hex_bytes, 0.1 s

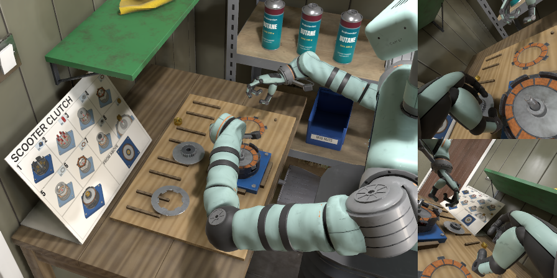R 138 928 1172, -52 76 -38, -80 -59 -8, 18, tips 13 18 90, 14 61 92, 5 36 63. L 28 946 987, 4 99 13, 38 11 -92, 14, tips 15 -21 90, 14 -58 92, 5 -37 63. Base. Camera 1043, 0 68 73, 100 0 0

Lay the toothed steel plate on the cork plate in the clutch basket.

800800800800800800C5C8008008008008008008008008007AC83381E7E87FA8FED40800800800800800800800800800800800800
